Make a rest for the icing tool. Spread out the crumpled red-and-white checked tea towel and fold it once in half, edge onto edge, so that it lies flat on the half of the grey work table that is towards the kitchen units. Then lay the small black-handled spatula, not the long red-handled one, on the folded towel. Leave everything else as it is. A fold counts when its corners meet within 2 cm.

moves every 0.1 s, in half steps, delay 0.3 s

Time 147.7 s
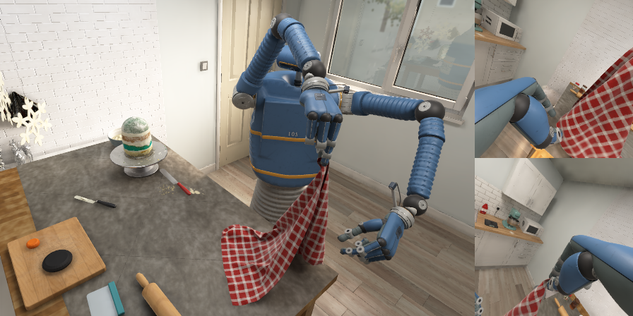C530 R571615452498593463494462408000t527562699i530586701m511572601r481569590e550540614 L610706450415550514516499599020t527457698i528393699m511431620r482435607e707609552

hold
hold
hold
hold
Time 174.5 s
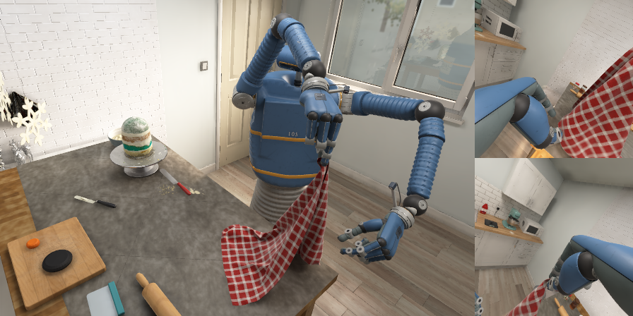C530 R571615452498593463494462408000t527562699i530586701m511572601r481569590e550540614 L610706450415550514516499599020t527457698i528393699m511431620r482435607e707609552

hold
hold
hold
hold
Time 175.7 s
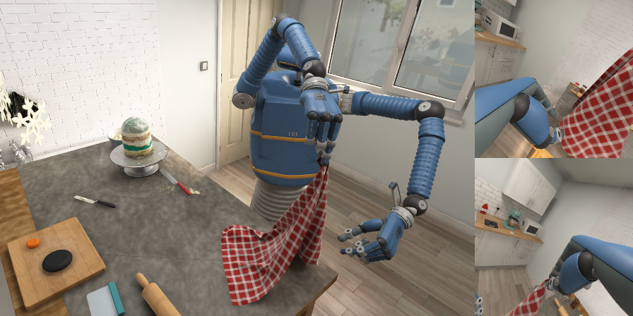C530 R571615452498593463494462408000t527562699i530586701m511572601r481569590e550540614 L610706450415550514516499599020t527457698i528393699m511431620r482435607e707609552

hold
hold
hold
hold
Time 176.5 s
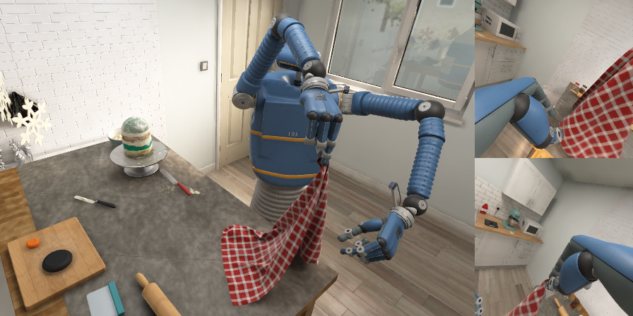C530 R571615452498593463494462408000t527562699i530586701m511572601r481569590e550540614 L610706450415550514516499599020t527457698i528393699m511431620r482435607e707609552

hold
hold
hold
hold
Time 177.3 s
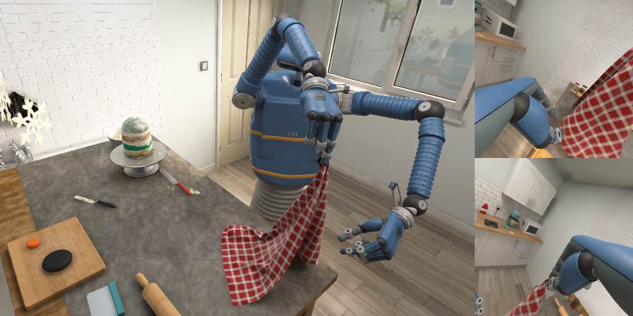C530 R571615452498593463494462408000t527562699i530586701m511572601r481569590e550540614 L610706450415550514516499599020t527457698i528393699m511431620r482435607e707609552

hold
hold
hold
hold
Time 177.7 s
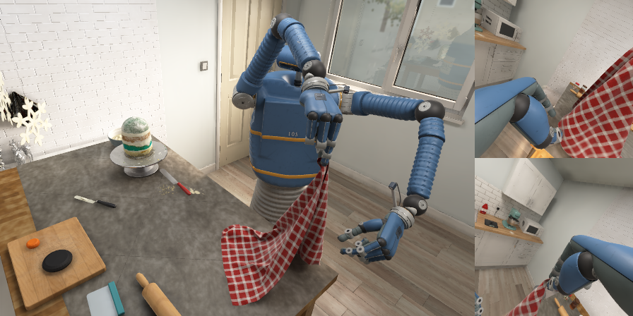C530 R571615452498593463494462408000t527562699i530586701m511572601r481569590e550540614 L610706450415550514516499599020t527457698i528393699m511431620r482435607e707609552

hold
hold
hold
hold
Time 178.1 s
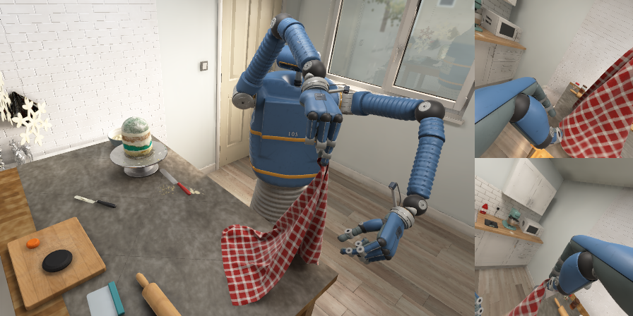C530 R571615452498593463494462408000t527562699i530586701m511572601r481569590e550540614 L610706450415550514516499599020t527457698i528393699m511431620r482435607e707609552

hold
hold
hold
hold
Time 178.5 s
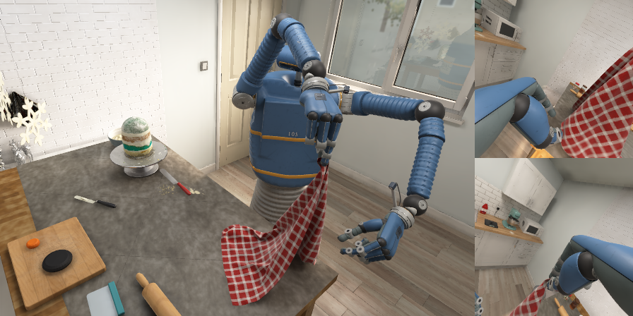C530 R571615452498593463494462408000t527562699i530586701m511572601r481569590e550540614 L610706450415550514516499599020t527457698i528393699m511431620r482435607e707609552

hold
hold
hold
hold
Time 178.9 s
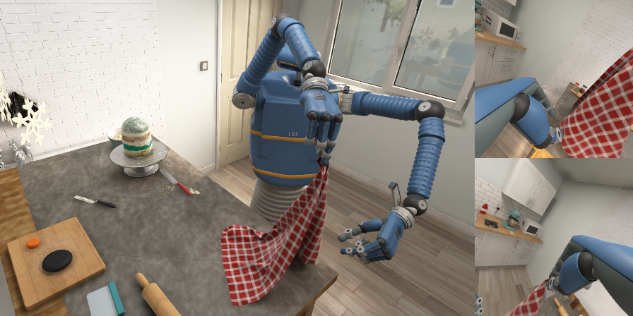C530 R571615452498593463494462408000t527562699i530586701m511572601r481569590e550540614 L610706450415550514516499599020t527457698i528393699m511431620r482435607e707609552

hold
hold
hold
hold
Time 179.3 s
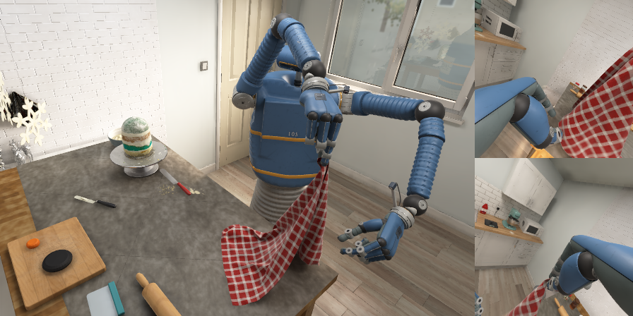C530 R571615452498593463494462408000t527562699i530586701m511572601r481569590e550540614 L610706450415550514516499599020t527457698i528393699m511431620r482435607e707609552

hold
hold
hold
hold
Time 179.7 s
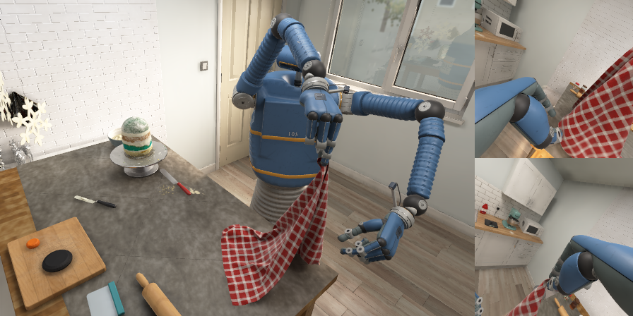C530 R571615452498593463494462408000t527562699i530586701m511572601r481569590e550540614 L610706450415550514516499599020t527457698i528393699m511431620r482435607e707609552

hold
hold
hold
hold
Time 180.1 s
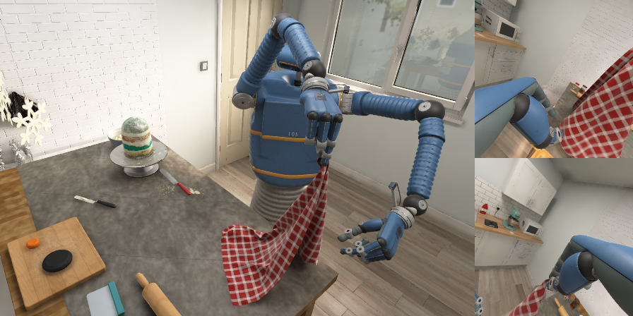C530 R571615452498593463494462408000t527562699i530586701m511572601r481569590e550540614 L610706450415550514516499599020t527457698i528393699m511431620r482435607e707609552

hold
hold
hold
hold
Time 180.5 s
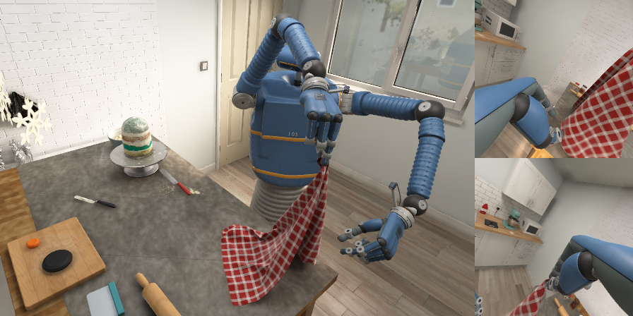C530 R571615452498593463494462408000t527562699i530586701m511572601r481569590e550540614 L610706450415550514516499599020t527457698i528393699m511431620r482435607e707609552

hold
hold
hold
hold
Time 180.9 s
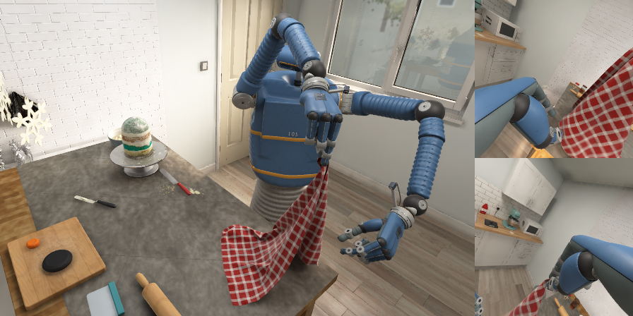C530 R571615452498593463494462408000t527562699i530586701m511572601r481569590e550540614 L610706450415550514516499599020t527457698i528393699m511431620r482435607e707609552

hold
hold
hold
hold
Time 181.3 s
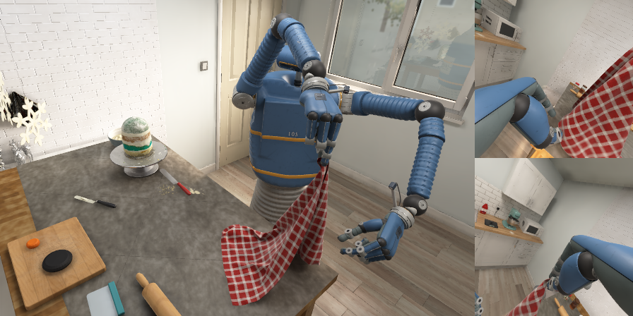C530 R571615452498593463494462408000t527562699i530586701m511572601r481569590e550540614 L610706450415550514516499599020t527457698i528393699m511431620r482435607e707609552

hold
hold
hold
hold
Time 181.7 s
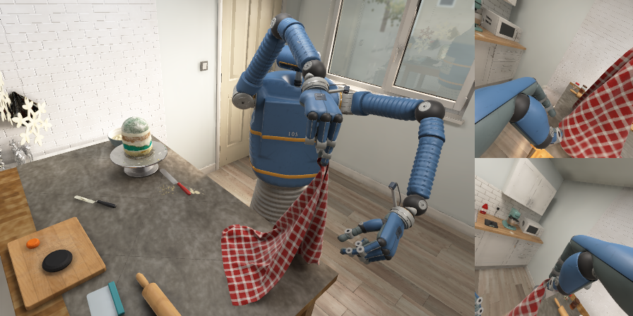C530 R571615452498593463494462408000t527562699i530586701m511572601r481569590e550540614 L610706450415550514516499599020t527457698i528393699m511431620r482435607e707609552

hold
hold
hold
hold
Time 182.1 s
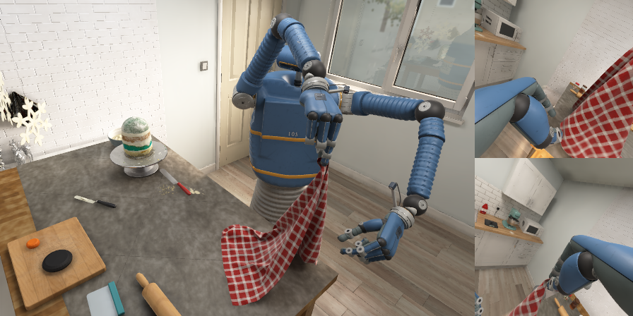C530 R571615452498593463494462408000t527562699i530586701m511572601r481569590e550540614 L610706450415550514516499599020t527457698i528393699m511431620r482435607e707609552

hold
hold
hold
hold
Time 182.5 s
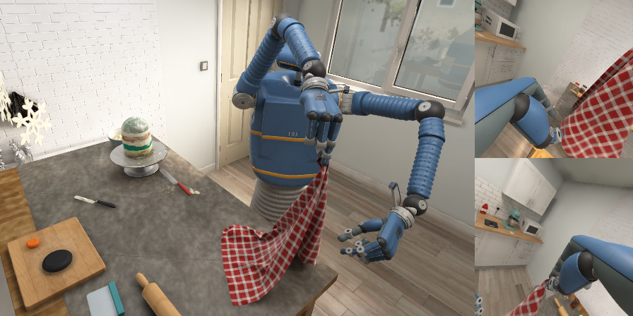C530 R571615452498593463494462408000t527562699i530586701m511572601r481569590e550540614 L610706450415550514516499599020t527457698i528393699m511431620r482435607e707609552

hold
hold
hold
hold
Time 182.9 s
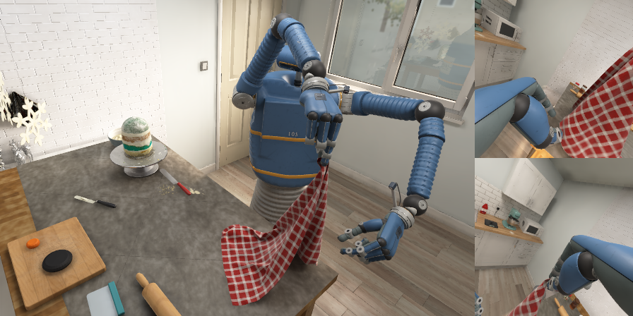C530 R571615452498593463494462408000t527562699i530586701m511572601r481569590e550540614 L610706450415550514516499599020t527457698i528393699m511431620r482435607e707609552

hold
hold
hold
hold
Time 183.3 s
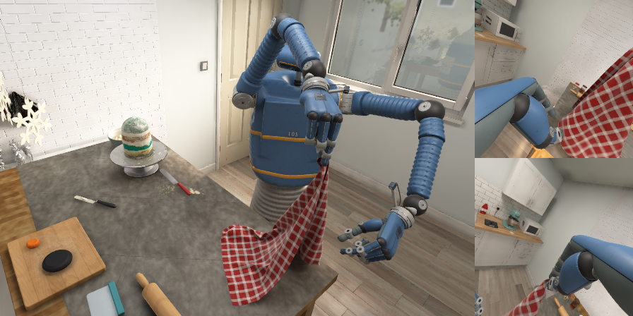C530 R571615452498593463494462408000t527562699i530586701m511572601r481569590e550540614 L610706450415550514516499599020t527457698i528393699m511431620r482435607e707609552

R505498504500498500500 L508498504
R517500502497496500500 L521502504
R538504501496490498500 L545508506
R557508499494486499500 L566516507
R579512497492480499500 L590522509
R590516496492478499500 L604526511
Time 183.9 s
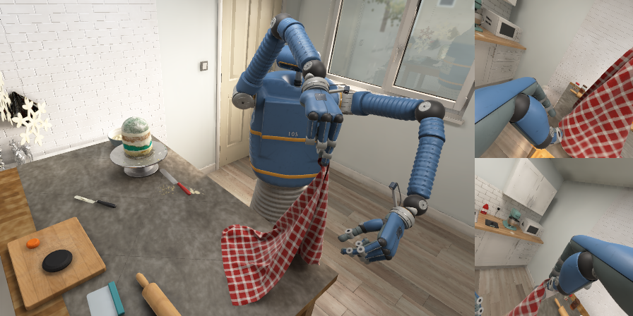C530 R572615452498593462495462407000t527562699i530586701m511572601r481569590e550540614 L611706451415550514516499599020t527457698i528393699m511431620r482435607e707609552

R598516496489474499500 L611528510
R599518494490474497500 L614530511e522536506
R599518494489474496500 L613530512500500500500e520540503
R599518494489474496500 L614530511e518540504
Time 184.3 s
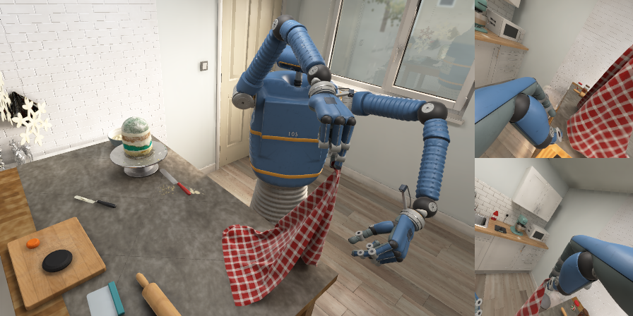C530 R581617451501592460502460409000t527562699i530586701m511572601r481569590e553541613 L621709451415550514516500599020t527457698i528393699m511431620r482435607e713611554

R599516494489474496500 L615528512e521546504
R599516494489474496500 L613528512e518548504
R592514495489474496500 L605526512e517552502
R580514496490478497500 L591524511e509550498
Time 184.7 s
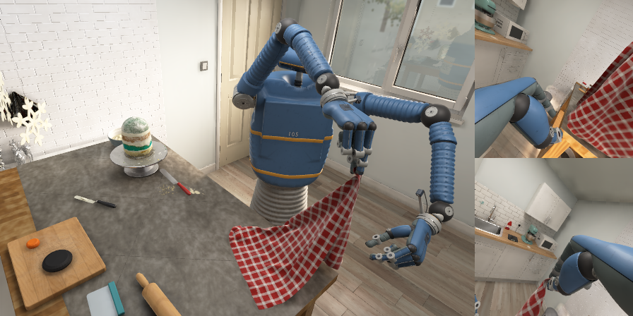C530 R600621449508589455516454412000t527562699i530586701m511572601r481569590e555544609 L642715453415550513515500599020t527457698i528393699m511431620r482435607e719615557

R559510498493482498500 L569516508e503542498
R540504500495488496500 L548510506e495538491
R518500501 L524502505500498500500e494526492
R505498504
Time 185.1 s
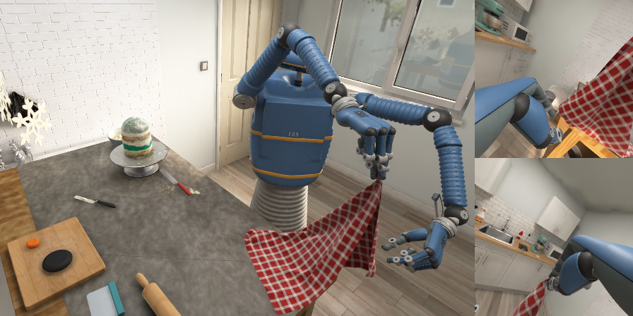C530 R617624447516586452527449418000t526562699i530586701m511572601r481569590e557548604 L660720454415550513515500599020t527457698i528393699m511431620r482435607e723620559

hold
hold
L500496503
hold
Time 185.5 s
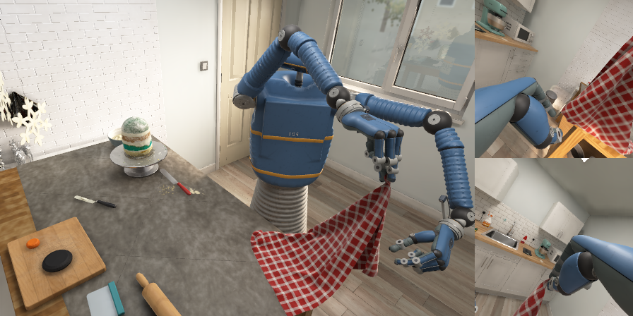C530 R622625447519585451531448421000t526562699i530586701m511572601r481569590e557549602 L666722454414550513515500599020t527457698i528393699m511431620r482435607e725622560

hold
hold
hold
hold
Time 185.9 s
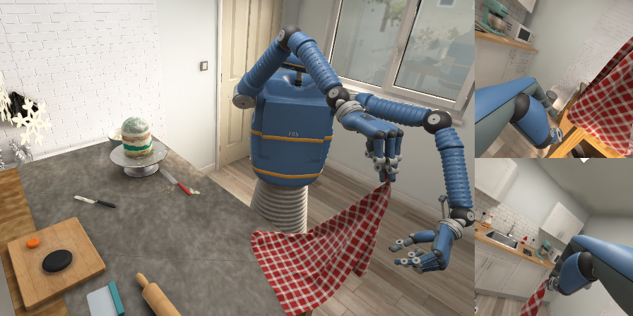C530 R622625447520585451531447421000t526562699i530586701m511572601r481569590e557549602 L667722455414550513514500599020t527457698i528393699m511431620r482435607e725622560

hold
hold
hold
hold
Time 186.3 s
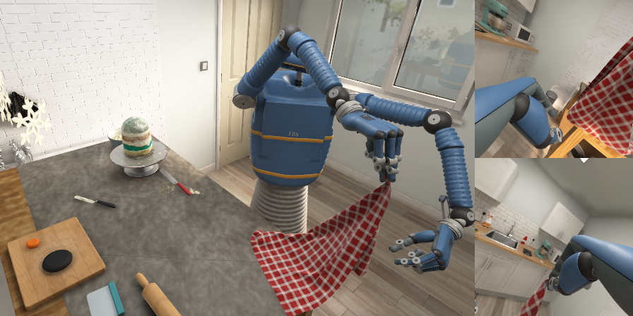C530 R622625447520585451531447421000t526562699i530586701m511572601r481569590e557549602 L667722455414550513515500599020t527457698i528393699m511431620r482435607e725622560

hold
hold
hold
hold
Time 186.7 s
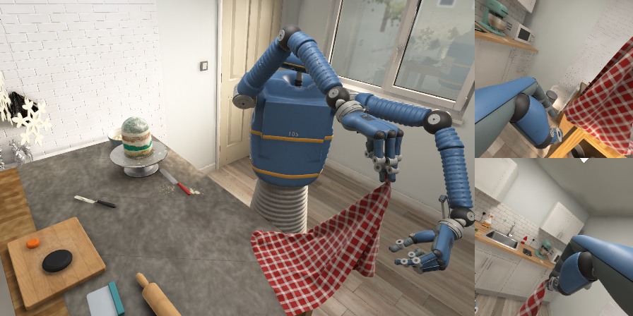C530 R622625447520585451531447421000t526562699i530586701m511572601r481569590e557549602 L667722455414550513515500599020t527457698i528393699m511431620r482435607e725622560

hold
hold
hold
hold
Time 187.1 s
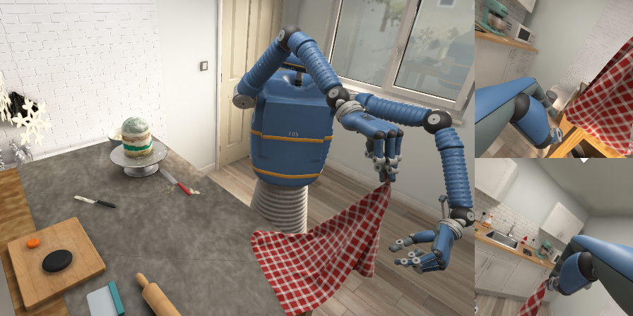C530 R622625447520585451531447421000t526562699i530586701m511572601r481569590e557549602 L667722455414550513515500599020t527457698i528393699m511431620r482435607e725622560

hold
hold
hold
hold
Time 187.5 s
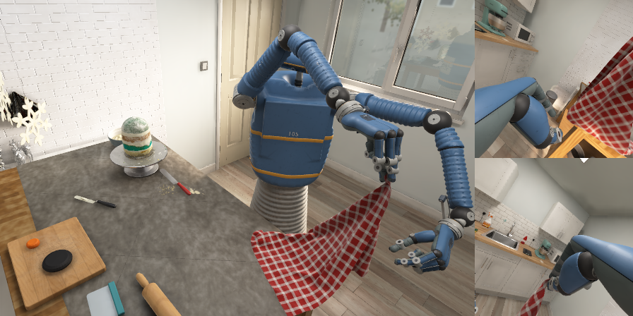C530 R622625447520585451531447421000t526562699i530586701m511572601r481569590e557549602 L667722455414550513515500599020t527457698i528393699m511431620r482435607e725622560

hold
hold
hold
hold
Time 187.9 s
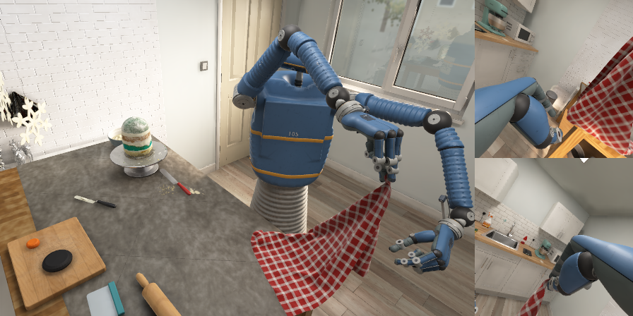C530 R622625447520585451531447421000t526562699i530586701m511572601r481569590e557549602 L667722455414550513515500599020t527457698i528393699m511431620r482435607e725622560

hold
hold
hold
hold
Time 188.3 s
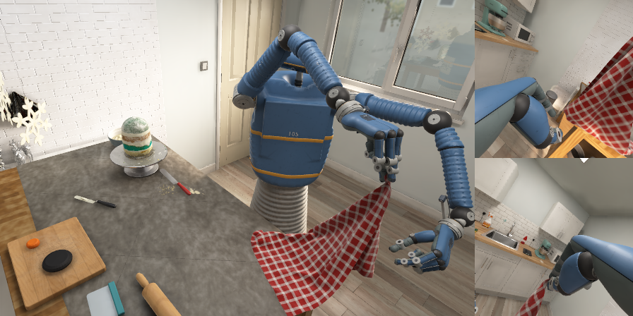C530 R622625447520585451531447421000t526562699i530586701m511572601r481569590e557549602 L667722455414550513515500599020t527457698i528393699m511431620r482435607e725622560

hold
hold
hold
hold
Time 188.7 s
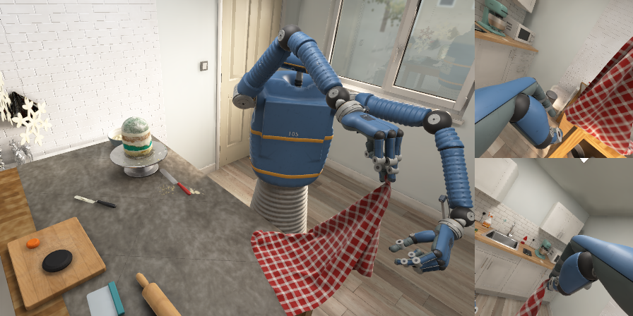C530 R622625447520585451531447421000t526562699i530586701m511572601r481569590e557549602 L667722455414550513515500599020t527457698i528393699m511431620r482435607e725622560

hold
hold
hold
hold
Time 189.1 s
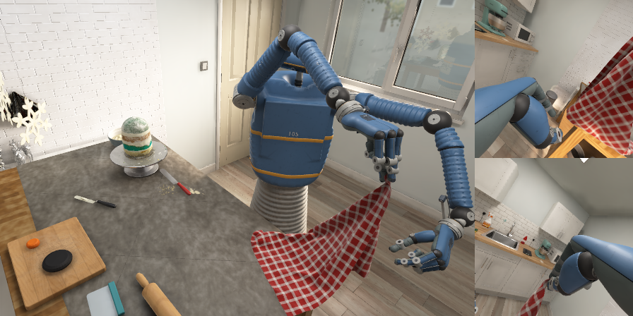C530 R622625447520585451531447421000t526562699i530586701m511572601r481569590e557549602 L667722455414550513515500599020t527457698i528393699m511431620r482435607e725622560

hold
hold
hold
hold
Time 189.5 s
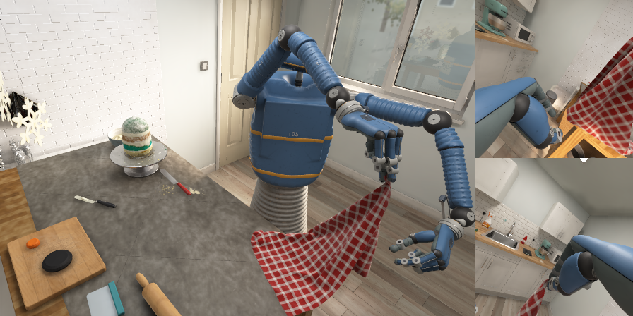C530 R622625447520585451531447421000t526562699i530586701m511572601r481569590e557549602 L667722455414550513515500599020t527457698i528393699m511431620r482435607e725622560

hold
hold
hold
hold
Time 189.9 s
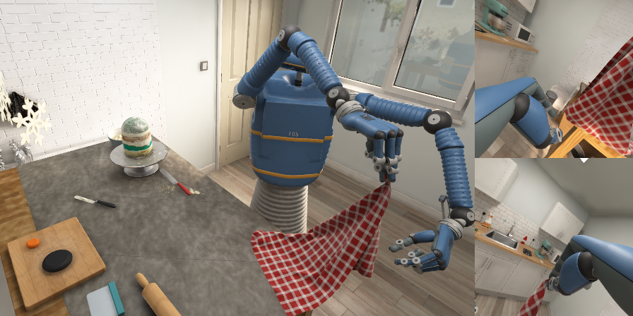C530 R622625447520585451531447421000t526562699i530586701m511572601r481569590e557549602 L667722455414550513515500599020t527457698i528393699m511431620r482435607e725622560

hold
hold
hold
hold
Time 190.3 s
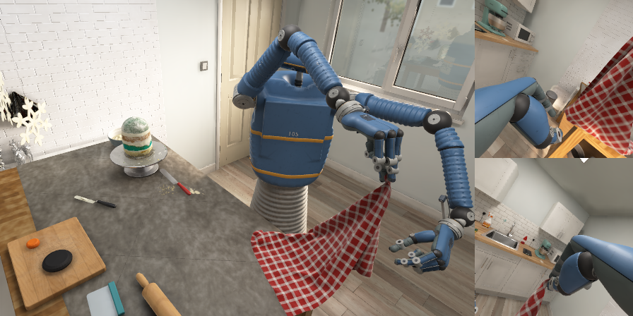C530 R622625447520585451531447421000t526562699i530586701m511572601r481569590e557549602 L667722455414550513515500599020t527457698i528393699m511431620r482435607e725622560

hold
hold
hold
hold
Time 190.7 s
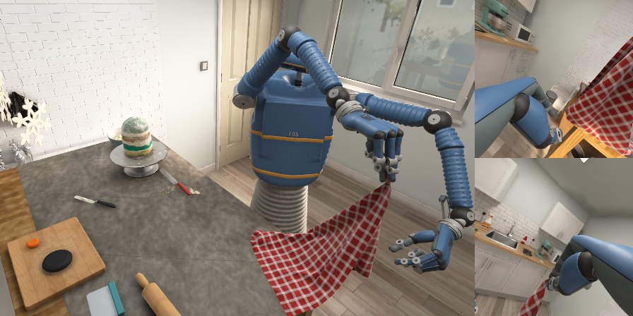C530 R622625447520585451531447421000t526562699i530586701m511572601r481569590e557549602 L667722455414550513515500599020t527457698i528393699m511431620r482435607e725622560

hold
hold
hold
hold
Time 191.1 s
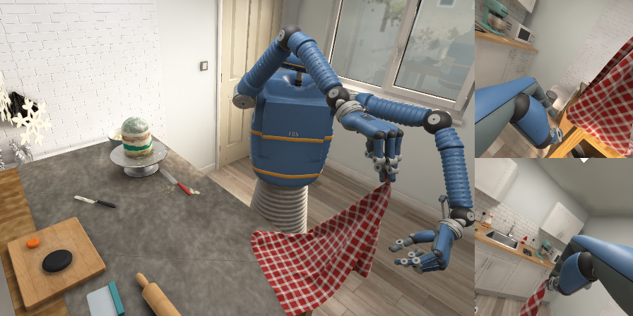C530 R622625447520585451531447421000t526562699i530586701m511572601r481569590e557549602 L667722455414550513515500599020t527457698i528393699m511431620r482435607e725622560

hold
hold
hold
hold
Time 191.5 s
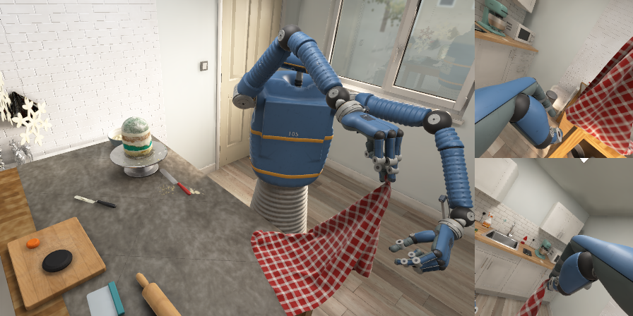C530 R622625447520585451531447421000t526562699i530586701m511572601r481569590e557549602 L667722455414550513515500599020t527457698i528393699m511431620r482435607e725622560

hold
hold
hold
hold
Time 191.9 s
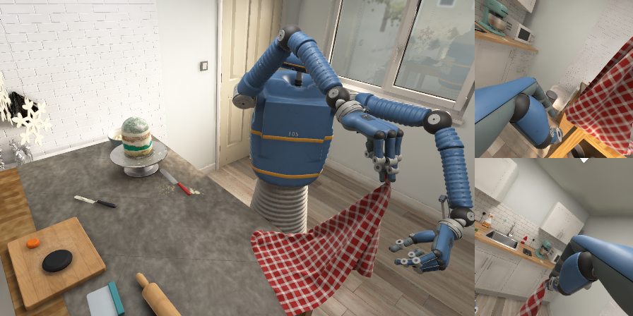C530 R622625447520585451531447421000t526562699i530586701m511572601r481569590e557549602 L667722455414550513515500599020t527457698i528393699m511431620r482435607e725622560

Lt500507500i499493500
Lt500516500i499485500
Lt500523500i499477500
Lt500526500i499474500
Lt500526500i500474500
Lt500522500i500479500
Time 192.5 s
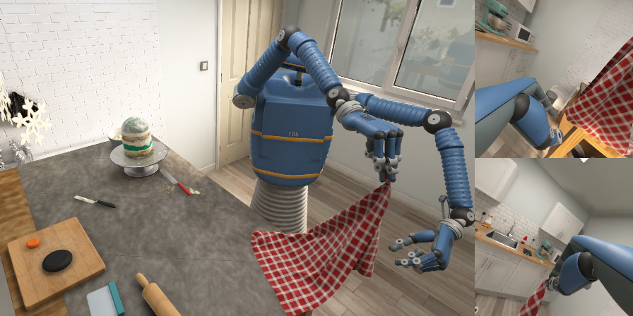C530 R622625447520585451531447421000t526562699i530586701m511572601r481569590e557549602 L667722455414550513515500599029t527463698i527387700m511430620r482435607e725622560

Lt500521501i500475499
Lt501518500i500479498
Lt500514498
Lt500509498
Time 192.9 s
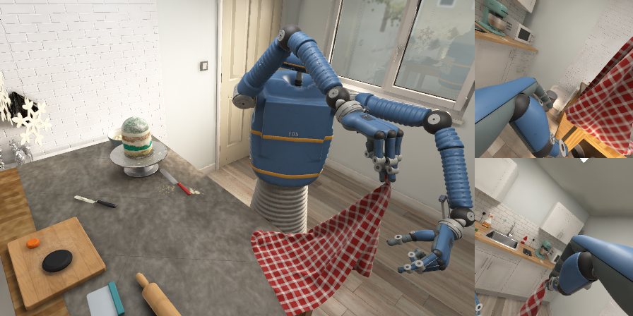C530 R622625447520585451531447421000t526562699i530586701m511572601r481569590e557549602 L667722455414550513515500599072t527492698i527357700m511430620r482435607e725622560

Lt499499500i500509502
L492494499500502500500t500487501i500518502
L485492494
L468488482498504501500i500505500
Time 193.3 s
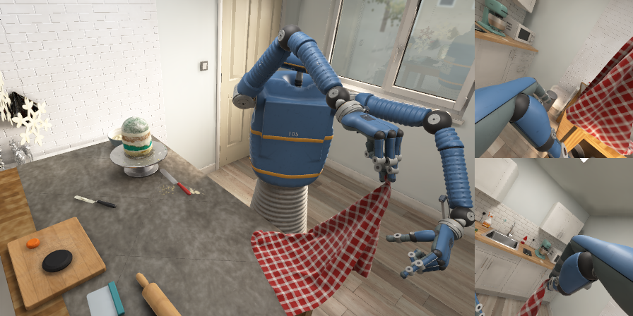C530 R622625447520585451531447421000t526562699i530586701m511572601r481569590e557549602 L667722455414550513515500599108t527515697i527334698m511430620r482435607e725622560

L454484473500506503500i500501500
L438478462500508503500
L427476455501510504500i500501500
L419474451501510504500t499500500i500507500m500500498r500500499
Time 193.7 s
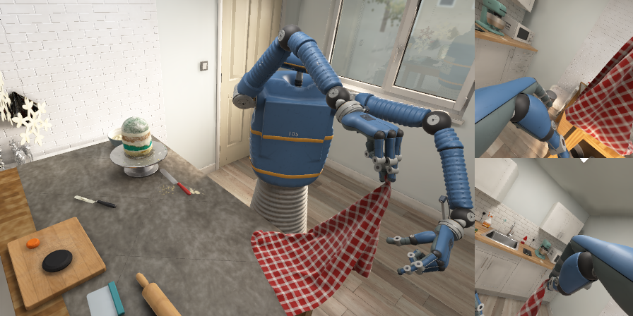C530 R622625447519585451531447421000t526562699i530586701m511572601r481569590e557549602 L665722453414550514516500599086t527502700i527351700m511430620r482435607e723623559

L415474449499510506500t500499500i500501500m500499500r500501500
L415474452499510506500t500495500i500504500m500500499r500500499
L417476455499510506500t500498500i500496500m500500501r500500501
L419480467501510504500
